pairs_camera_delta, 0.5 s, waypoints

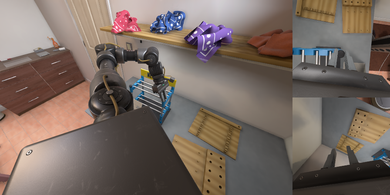R 421 224 223, 36 47 81, -93 20 30, 33. L 121 9 672, 31 84 45, -68 53 -51, 21. Base. Head 66 45. Camera 787, -1 -70 -71

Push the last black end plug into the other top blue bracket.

R: position x=+1 y=-1 z=+2 rotation rx=-0.1 ry=+0.0 rz=+0.0 | L: position x=+0 y=+3 z=+3 rotation rx=+0.6 ry=-0.3 rz=+0.2 grip=-21 | base forward=+0 left=+0 turn_left=+0.0 | head pan=-0.1 tilt=+0.0
